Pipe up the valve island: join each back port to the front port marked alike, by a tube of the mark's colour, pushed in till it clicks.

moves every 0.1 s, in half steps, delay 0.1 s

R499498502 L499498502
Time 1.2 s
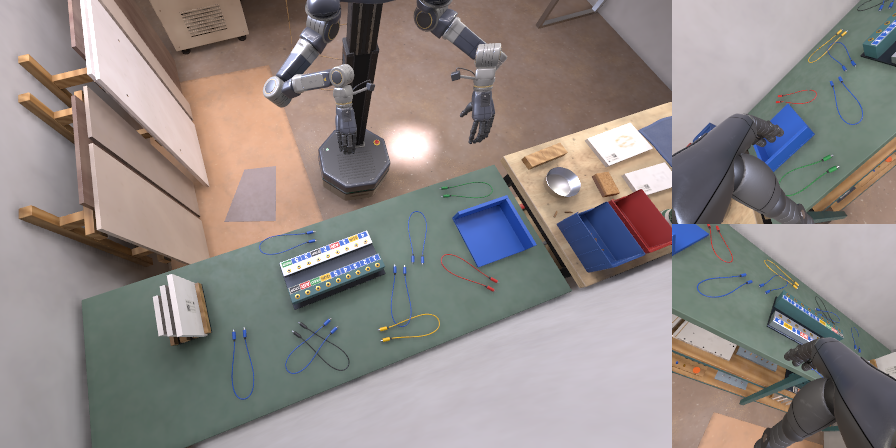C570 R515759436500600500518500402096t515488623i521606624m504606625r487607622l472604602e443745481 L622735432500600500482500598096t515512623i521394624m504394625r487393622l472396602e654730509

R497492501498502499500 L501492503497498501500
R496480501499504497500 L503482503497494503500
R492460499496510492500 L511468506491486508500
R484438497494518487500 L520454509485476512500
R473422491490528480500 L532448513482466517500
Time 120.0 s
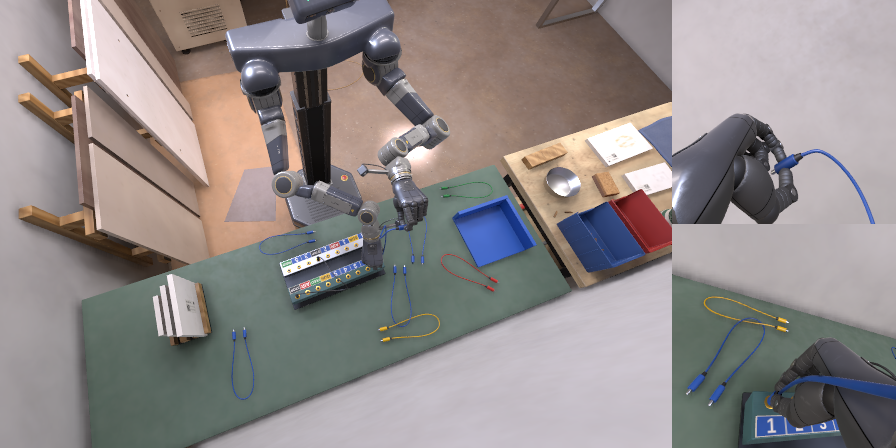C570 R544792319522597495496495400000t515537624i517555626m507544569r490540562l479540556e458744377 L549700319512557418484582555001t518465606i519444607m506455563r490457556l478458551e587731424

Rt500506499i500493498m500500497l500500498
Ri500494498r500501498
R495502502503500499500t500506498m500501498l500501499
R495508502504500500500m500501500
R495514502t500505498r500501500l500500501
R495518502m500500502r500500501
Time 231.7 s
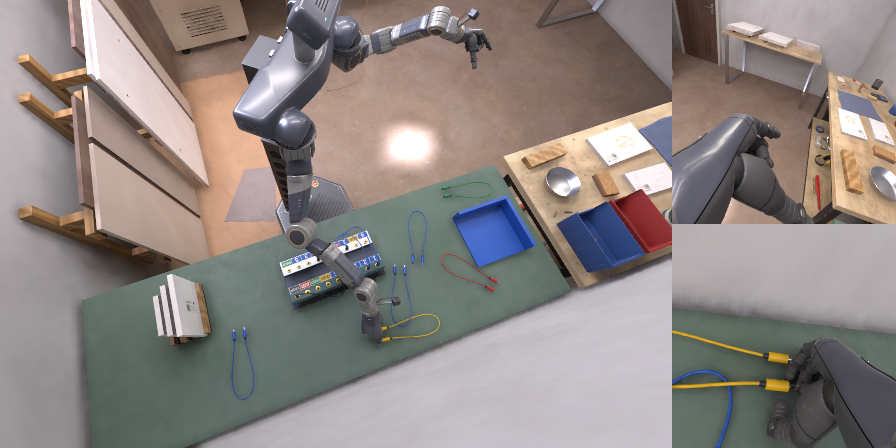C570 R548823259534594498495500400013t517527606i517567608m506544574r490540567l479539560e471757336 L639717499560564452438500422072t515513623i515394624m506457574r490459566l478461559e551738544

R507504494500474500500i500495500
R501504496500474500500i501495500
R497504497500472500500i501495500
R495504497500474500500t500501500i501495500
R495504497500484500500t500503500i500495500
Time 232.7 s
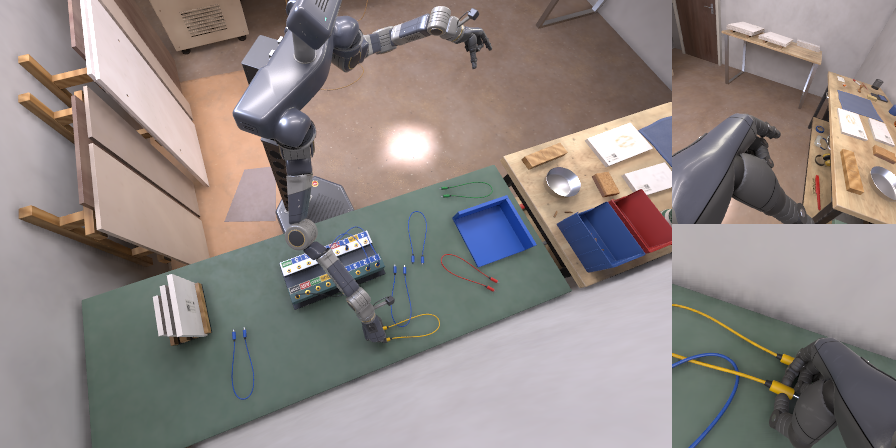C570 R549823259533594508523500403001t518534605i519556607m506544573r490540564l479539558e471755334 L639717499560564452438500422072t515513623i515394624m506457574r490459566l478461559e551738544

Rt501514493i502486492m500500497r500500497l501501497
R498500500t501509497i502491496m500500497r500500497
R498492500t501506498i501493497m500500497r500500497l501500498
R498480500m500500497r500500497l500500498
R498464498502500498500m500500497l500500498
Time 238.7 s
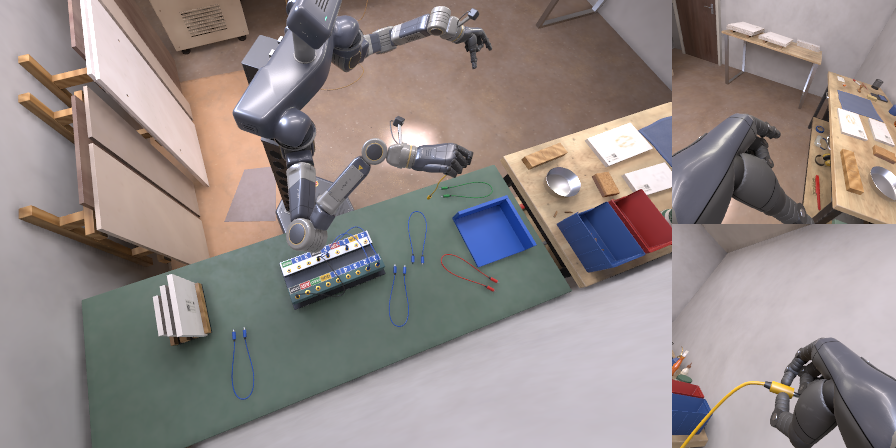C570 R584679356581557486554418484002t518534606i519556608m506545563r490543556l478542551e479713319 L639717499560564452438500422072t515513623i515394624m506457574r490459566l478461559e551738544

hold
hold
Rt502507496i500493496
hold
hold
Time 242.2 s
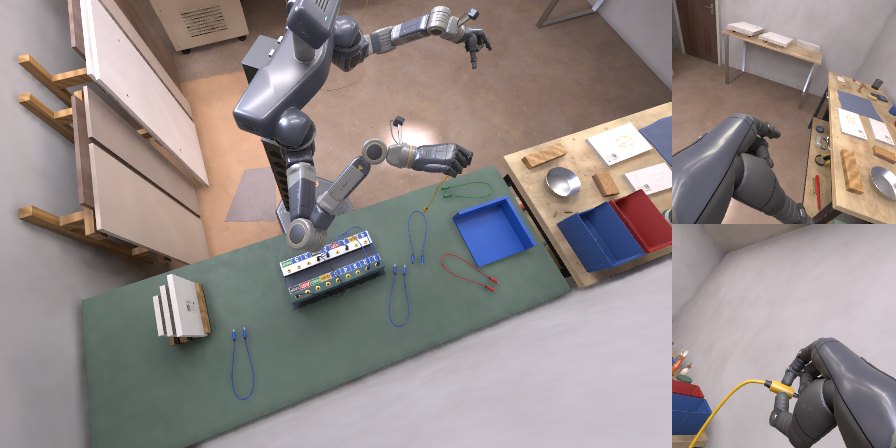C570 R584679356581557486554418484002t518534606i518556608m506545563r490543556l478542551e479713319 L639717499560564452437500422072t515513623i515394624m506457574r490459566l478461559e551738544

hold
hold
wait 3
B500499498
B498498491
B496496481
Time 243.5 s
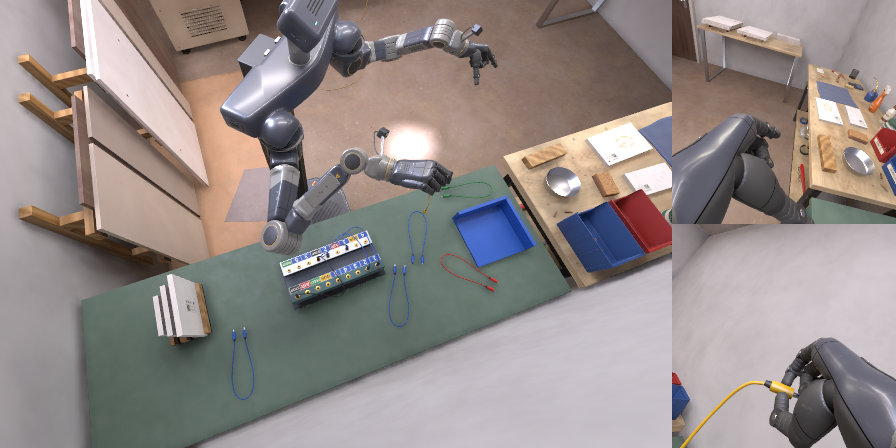C570 R567679340579557476552418477002t519534606i518556608m506545563r490543556l478542551e457713316 L639717474553564445428500431072t515513623i515394624m506457574r490459566l478461559e558738530

B485486431
B485485427
B484485424
B483485422
B483484423
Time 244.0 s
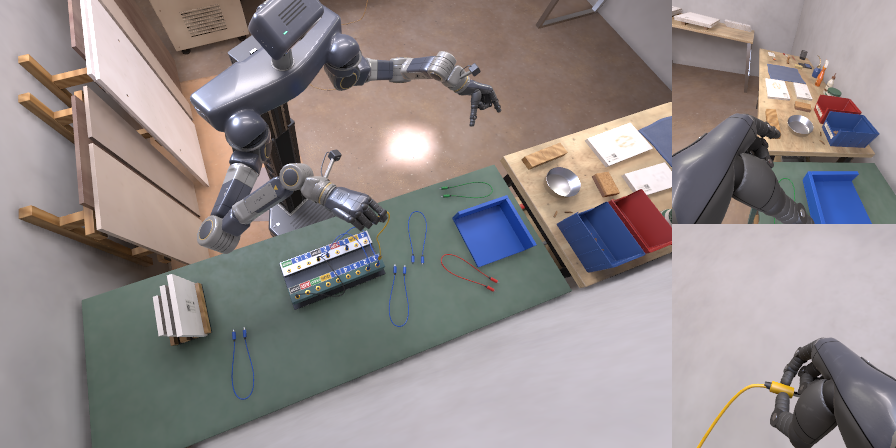C570 R523679314570557456544418464002t518534606i520556608m506545563r490543556l478542551e411713321 L628717424536564433412500452072t515513623i515394624m506457574r490459566l478461559e565738500

B484484425
B483485426
B483486431
B486485438
B488486447
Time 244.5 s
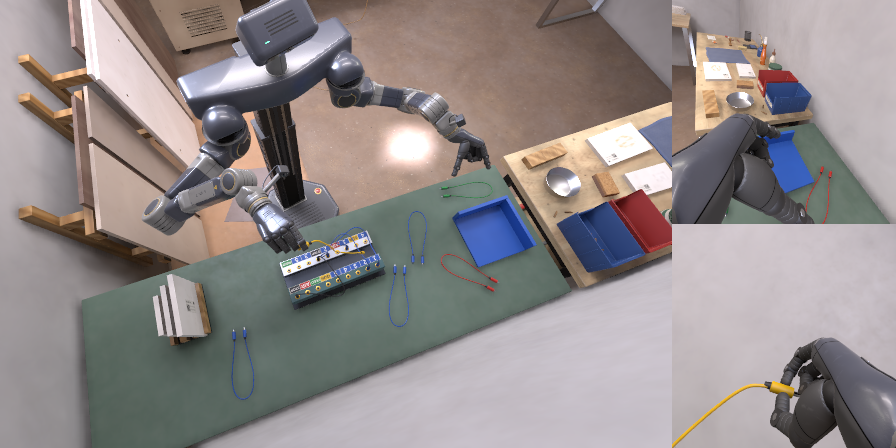C570 R476680299554557438533418453002t518534606i520556608m506545563r490543556l478542551e363714341 L607719375516565426402499479072t515513623i515394624m506457574r490459566l478461559e565738469

B491490456
Rt501508496i500492496 B494494465
Rt501507496i500493496 B497497475
B499499486
hold
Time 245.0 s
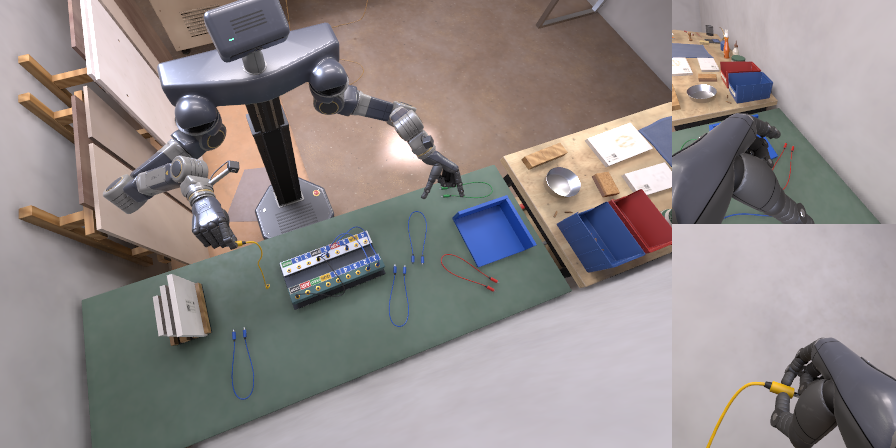C570 R442679299543557430524418448002t517534606i519556608m506545563r490543556l478542551e339714357 L584718353504565424400500495072t515513623i515394624m506457574r490459566l478461559e559739451

hold
hold
hold
hold
hold
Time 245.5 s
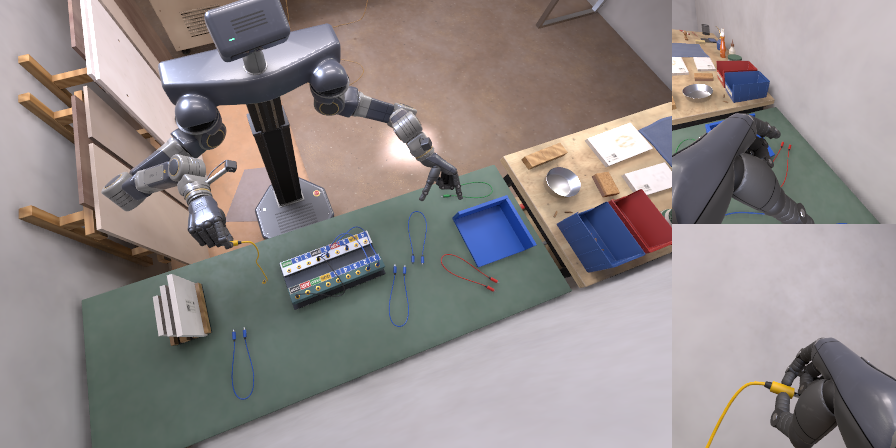C570 R440679300543557430524418448002t517534606i519556608m506545563r490543556l478542551e339714358 L583717352504564424400500496072t515513623i515394624m506457574r490459566l478461559e559738450

hold
hold
R494502506500500500500 L494500503
R495502504 L495502504
hold
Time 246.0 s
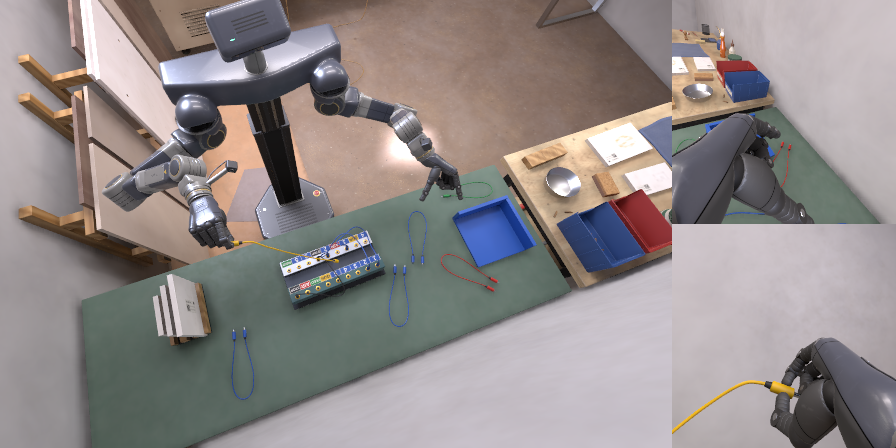C570 R440679300543557429524418448002t517534606i519556608m506545563r490543556l478542551e339714358 L583717353504564424400500496072t515513623i515394624m506457574r490459566l478461559e559738450

hold
L495498502
hold
hold
hold
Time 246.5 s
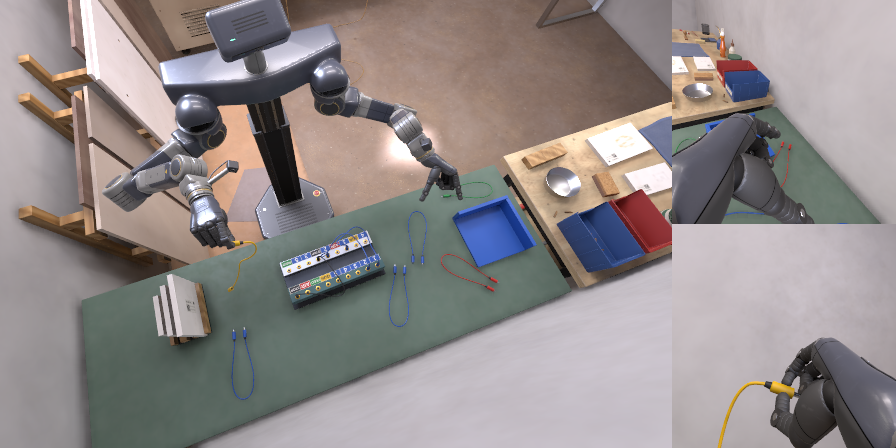C570 R441679300543557429524418449002t517534606i519556608m506545563r490543556l478542551e339714358 L583718353503565424400500496072t515513623i515394624m506457574r490459566l478461559e559739451

hold
hold
hold
hold
hold
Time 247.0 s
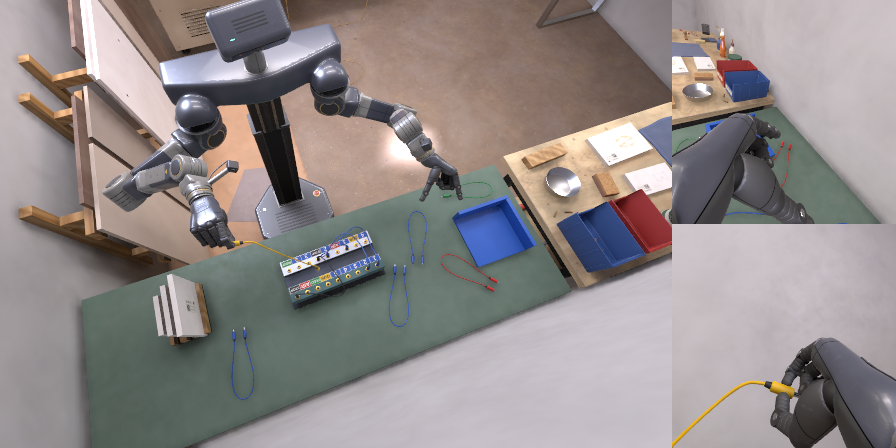C570 R441679300543557429524418448002t517534606i519556608m506545563r490543556l478542551e339714358 L583718353503565424400500496072t515513623i515394624m506457574r490459566l478461559e559739451

hold
hold
hold
hold
hold
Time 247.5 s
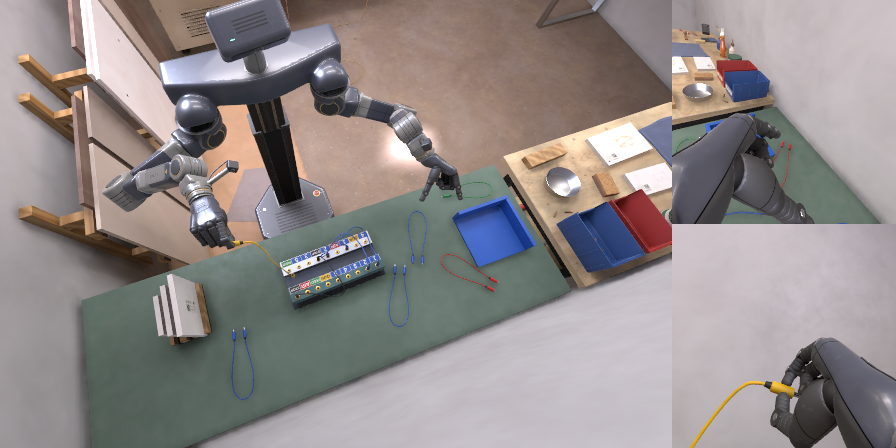C570 R441679300543557429524418448002t517534606i519556608m506545563r490543556l478542551e339714358 L583718353503565424400500496072t515513623i515394624m506457574r490459566l478461559e559739451

L482500499501500498500t500496501i500503501
L465502493501502498500t500487502i500511502
L441504484503506499500t500486501
L416510475507508499500t500488501i500513501e504488450
L394514468511512497500i500511500e506482442
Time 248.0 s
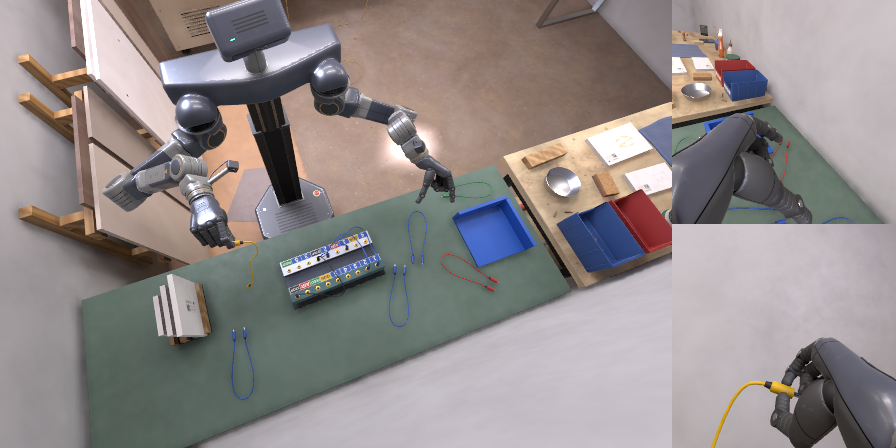C570 R441679300542557429524418449002t517534606i519556608m506545563r490543556l478542551e339714358 L574719350502566425400501498055t515501624i515405626m506457574r490459566l478461559e560738445

L383516464514518496500i500511500e501482430
L378518464514520494500t500499498i500510500e496482423
L378522464514520494500t500493499i500511500e491482420
L378524464516520495500t500491500i500511500e485484417
L378526464516522495500t500490500i500512500e478486418
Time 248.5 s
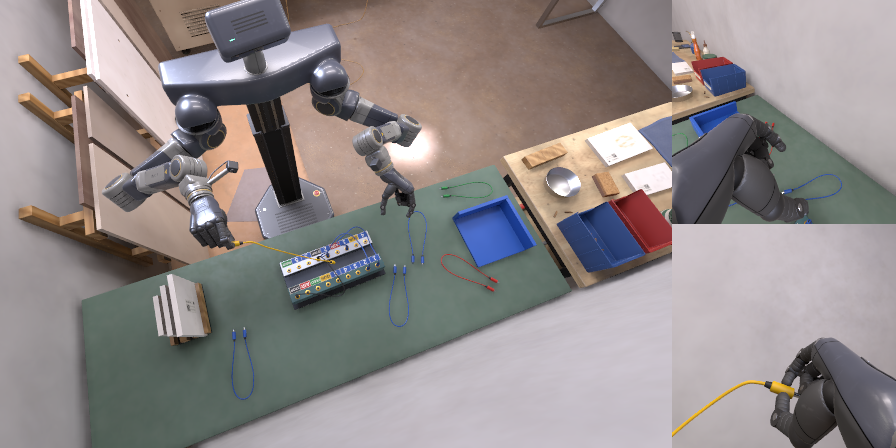C570 R440680300542557429524418448002t517534606i519556608m506545563r490543556l478542551e339714358 L546724341495574433401505513041t515494625i515420626m506457574r490459566l478461559e559733430

L381530463516522495500t500490500i500506500e470490420
L381534463516520495500t500491500i500506500e465492422
L380538465516520495500t500490500e459498428
L382542466517522493500t500499500i500506499e455502435
L385548465516522495500t501489497i502514496m500500498r500500498l501500499e452506442
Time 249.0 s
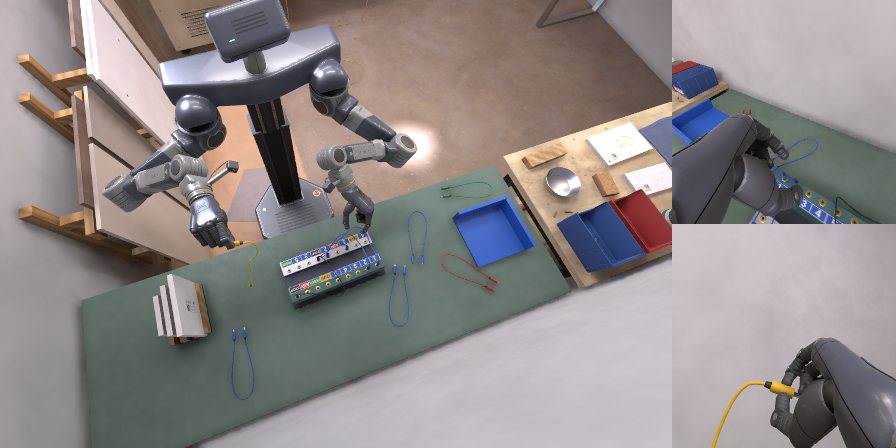C570 R440679300542557429524418448002t517534606i519556608m506545563r490543556l478542551e339713358 L511735330487585449407507535019t515478625i515432626m506457574r490459566l478461559e547727401

L386554466516520495500t500498499i500501499m499500500r500501500l501500500e449508448
L390558468516520495500t501488498i501507498m500500499r500500498l500500499e448510454
L393564470516520495500t499501501i498492502m500500501r500500501l500500501e450512462
L401574474516520495500t500496500i500502500r500500499l500501500e450520471
L409582476516522495500t499504501i499493501r500500501l500500501e457520479
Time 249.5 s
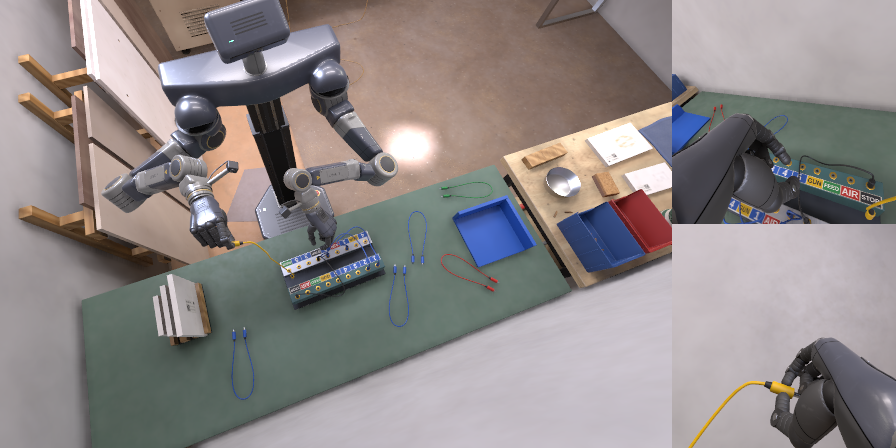C570 R440680300542557429524418448002t517534606i519556608m506545563r490543556l478542551e339713357 L485749322484592464414505551007t516470623i516440624m506457573r490460565l479461559e533728388

L419592477514520494500i499496501
L433600480514518496500i499495501
L450596487511514497500
L467586494508510498500e487528507
L481564497503506499500e499516506
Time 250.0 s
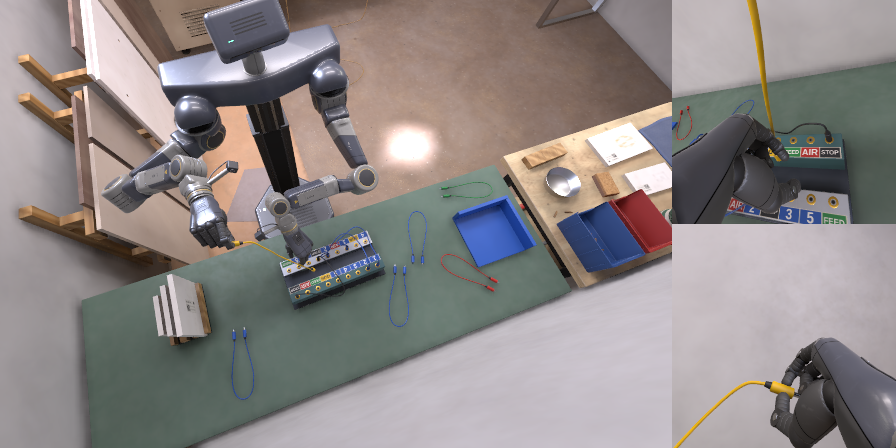C570 R440680300542557429524418448002t517534606i519556608m506545563r490543556l478542551e339713357 L465775316484597480425501566014t515474624i515433625m506457574r490460566l478461560e519736383

L489540499500504500500
L494518503
L495506504
hold
hold
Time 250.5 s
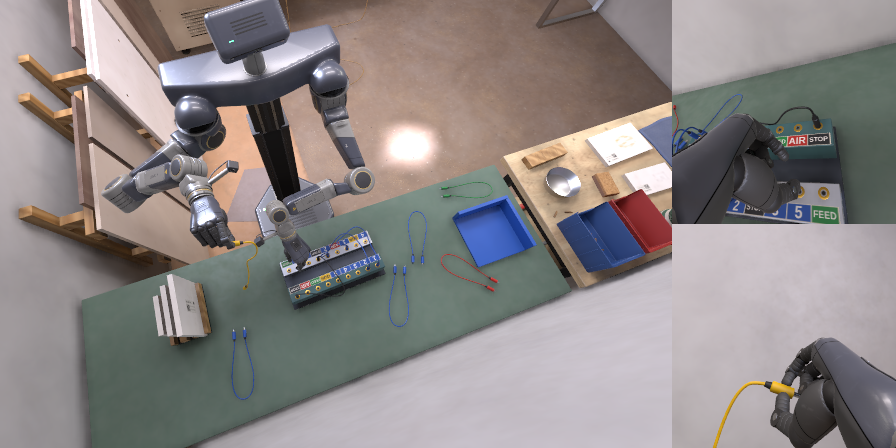C570 R441679300542557429524418449002t517534606i519556608m506545563r490543556l478542551e339713357 L463785315483597482427500568014t515474624i515433625m506457574r490460566l478461560e517739383

hold
hold
L494502503
hold
hold
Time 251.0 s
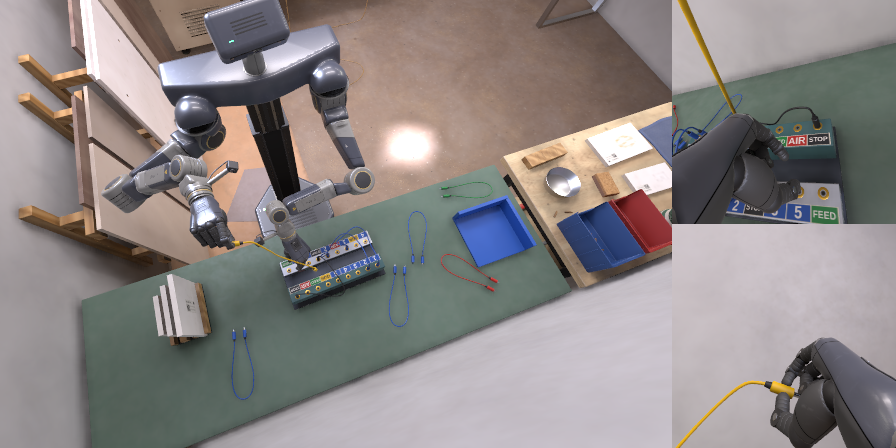C570 R440680300542557429524418448002t517534606i519556608m506545563r490543556l478542551e339713357 L463785315483597482427500568014t515474624i515433625m506457574r490460566l478461560e517739383

hold
hold
hold
hold
hold
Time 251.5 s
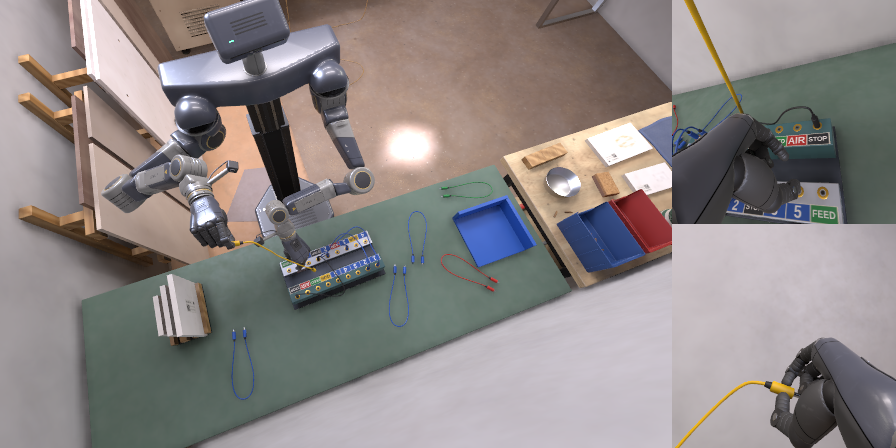C570 R441680300542557429524418448002t517534606i519556608m506545563r490543556l478542551e339713357 L463785315483597482427500568014t515474624i515433625m506457574r490460566l478461560e517739383

hold
hold
hold
hold
hold
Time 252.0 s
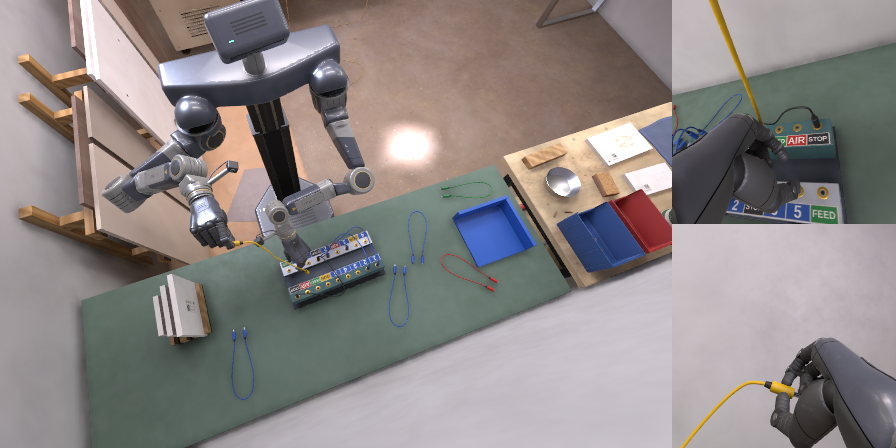C570 R440680300542557429524418448002t517534606i519556608m506545563r490543556l478542551e339713357 L463785315483597482427500568014t515474624i515433625m506457574r490460566l478461560e517739383

hold
hold
hold
hold
hold
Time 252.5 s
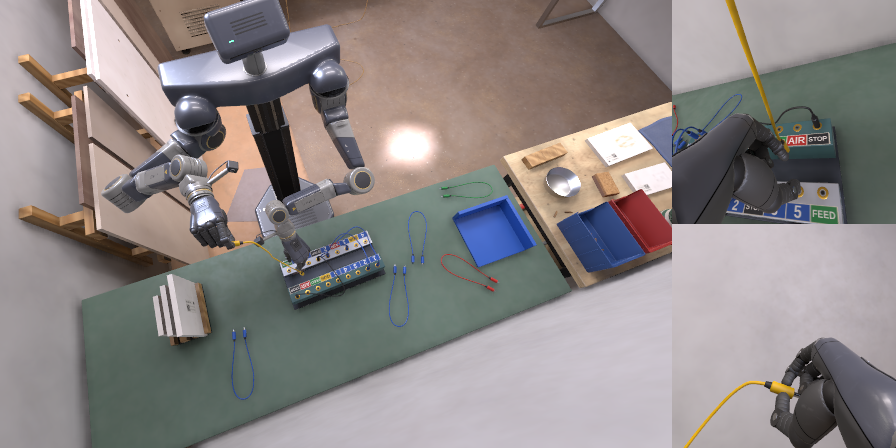C570 R440680300542557429524418448002t517534606i519556608m506545563r490543556l478542551e339713357 L463785315483597482427500568014t515474624i515433625m506457574r490460566l478461560e517739383

hold
hold
hold
hold
hold
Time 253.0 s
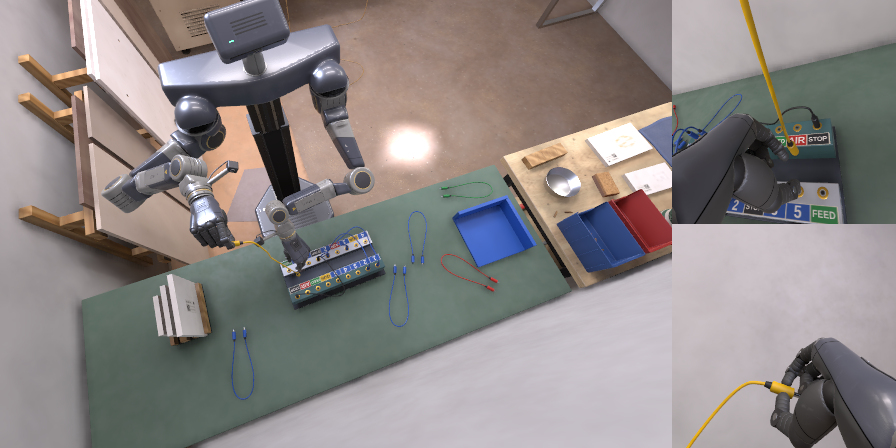C570 R440680300542557429524418448002t517534606i519556608m506545563r490543556l478542551e339713357 L463785315483597482427500568014t515474624i515433625m506457574r490460566l478461560e517739383

hold
hold
hold
hold
hold
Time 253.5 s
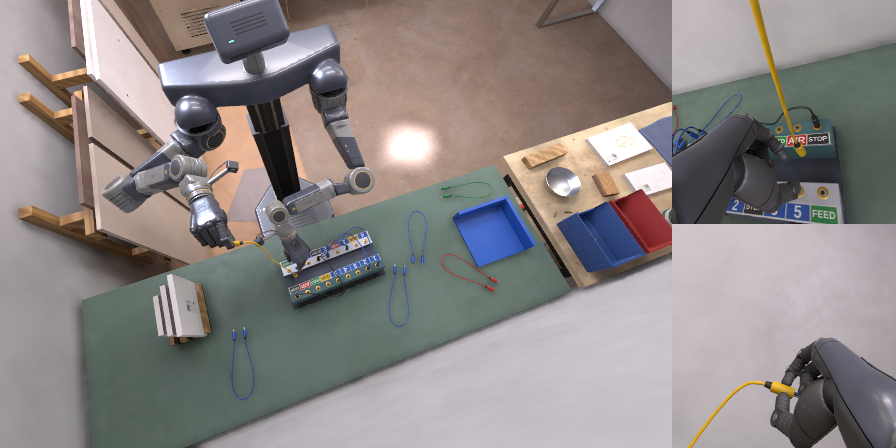C570 R440680300542557429524418448002t517534606i519556608m506545563r490543556l478542551e339713357 L463785315483597482427500568014t515474624i515433625m506457574r490460566l478461560e517739383

hold
hold
hold
hold
hold
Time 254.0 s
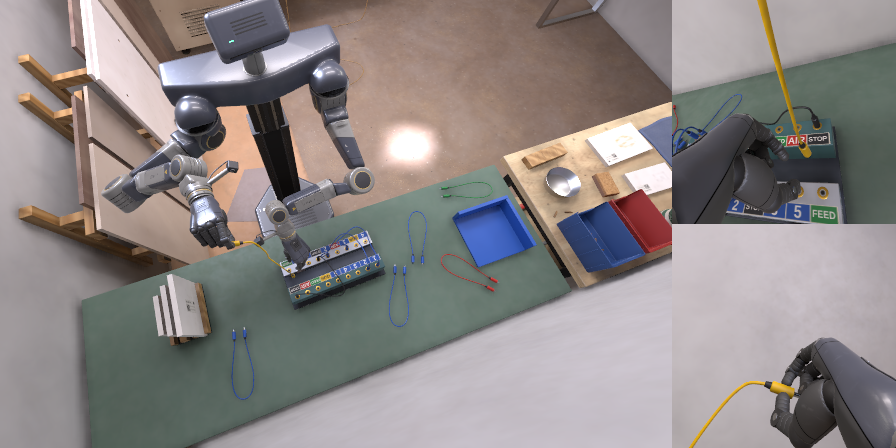C570 R440680300542557429524418448002t517534606i519556608m506545563r490543556l478542551e339713357 L463785315483597482427500568014t515474624i515433625m506457574r490460566l478461560e517739383

hold
hold
hold
hold
hold
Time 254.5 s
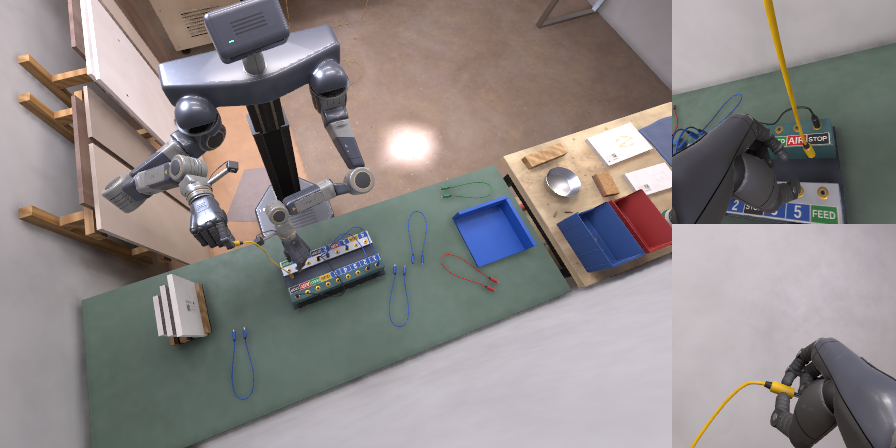C570 R440680300542557429524418448002t517534606i519556608m506545563r490543556l478542551e339713357 L463785315483597482427500568014t515474624i515433625m506457574r490460566l478461560e517739383

hold
hold
hold
hold
hold
